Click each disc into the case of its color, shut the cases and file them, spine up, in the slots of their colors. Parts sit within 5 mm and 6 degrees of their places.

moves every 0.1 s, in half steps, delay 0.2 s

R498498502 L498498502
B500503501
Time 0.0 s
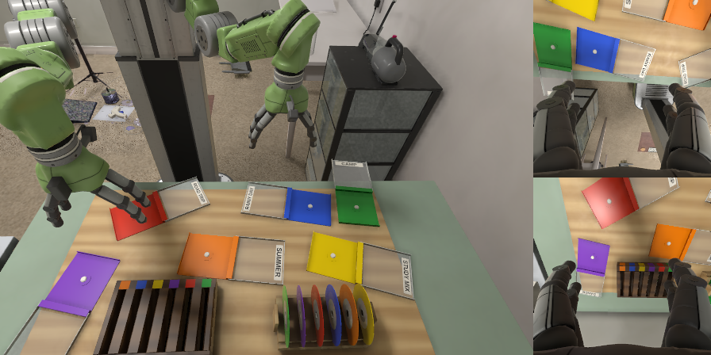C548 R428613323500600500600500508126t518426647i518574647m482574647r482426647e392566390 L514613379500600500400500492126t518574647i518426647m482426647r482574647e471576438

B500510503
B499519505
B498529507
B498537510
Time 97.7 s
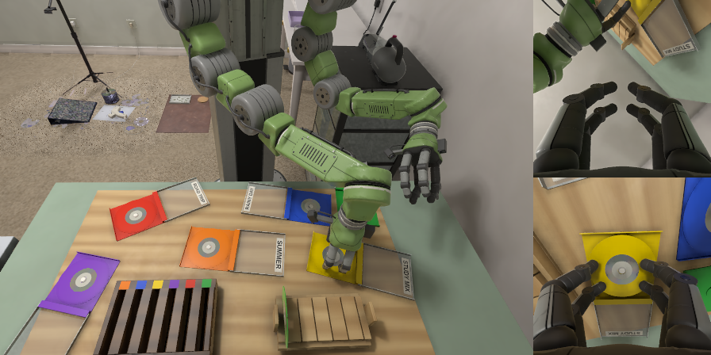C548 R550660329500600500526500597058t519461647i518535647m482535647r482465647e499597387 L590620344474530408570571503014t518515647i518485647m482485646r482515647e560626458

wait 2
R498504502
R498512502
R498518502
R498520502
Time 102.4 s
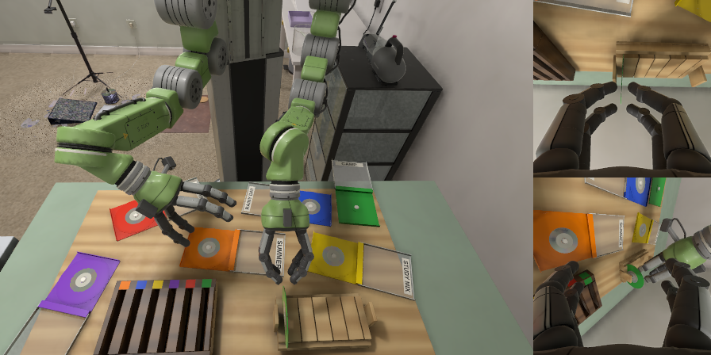C548 R474626326571569488570428500123t518431647i518570647m482569647r482430647e449596407 L515636304503570429600500504014t518515647i518485647m482485646r482515647e534610421

hold
hold
hold
R504498504 L504500504
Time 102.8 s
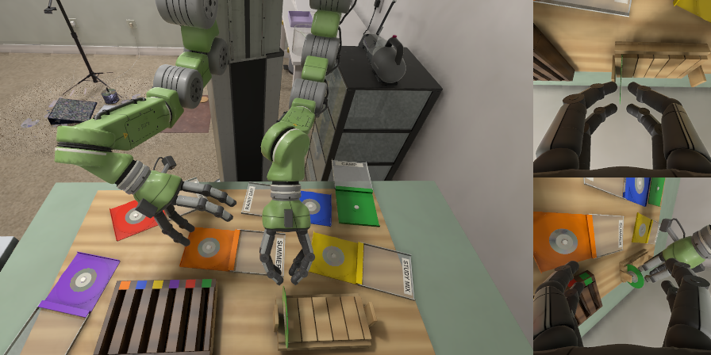C548 R474626326572569488569428500123t518431647i518570647m482569647r482430647e449596407 L516636304503571429600499504014t518515647i518485647m482485646r482515647e534610421

R506498505 L506500505
hold
hold
hold
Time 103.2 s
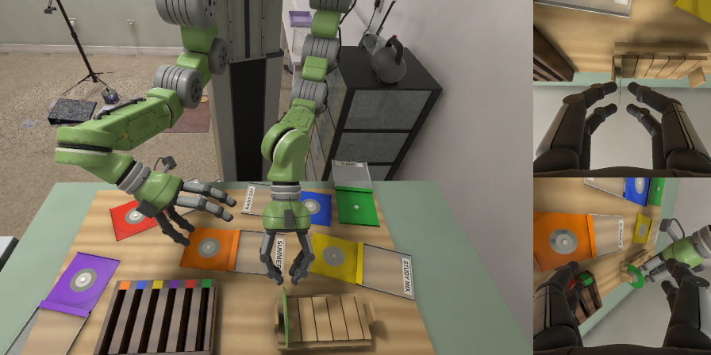C548 R475626326572569488569428500123t518431647i518570647m482569647r482430647e449596407 L516637305503571429600499504014t518515647i518485647m482485646r482515647e534610422

L499510490
L498522478500500502500
L500524478
L500518484
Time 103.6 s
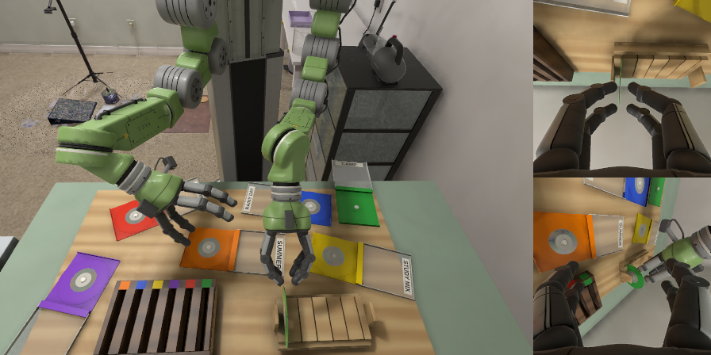C548 R475626326572569488569428500123t518431647i518570647m482569647r482430647e449596407 L516638303503571429600499504014t518515647i518485647m482485646r482515647e534609420

L499510490
L501506494t500496500i500503500m500502500r500497500
Lt500494500i500505500m500504500r500495500
Lt500494500i500505500m500504500r500495500
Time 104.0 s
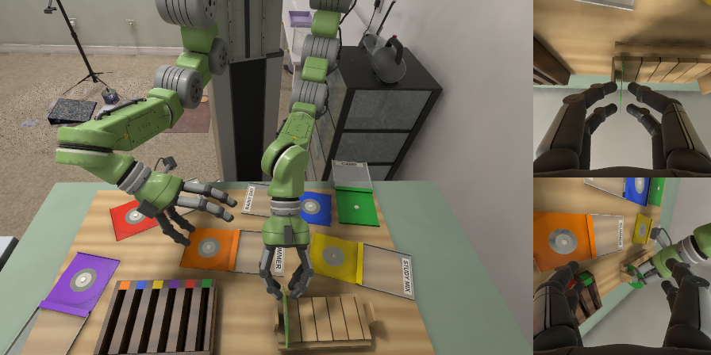C548 R475626326571569488569428500123t518431647i518570647m482569647r482430647e449596407 L515642299503571429600500504014t518515647i518485647m482485646r482515647e533608417

Lt500494500i500506500m500504500r500495500
Lt500494500i500506500m500505500r500495500
Li500506500r500495500
Lt500499499i500501499m500505500r500496500
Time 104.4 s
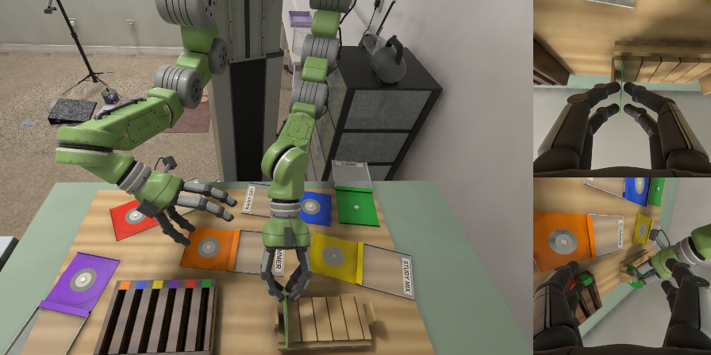C548 R475626326572569488569428500123t518431647i518570647m482569647r482430647e449596407 L516643299503571429600500504000t518507647i518491647m482490646r482509647e533609417

Lt500495497i500505497m500503498r500496498
Lt500491495i500512494m500509495r500491495
Lt500487494i500517492m500514492r500485492
Lt500487494i500518491m500516492r500485492
Lm500515493
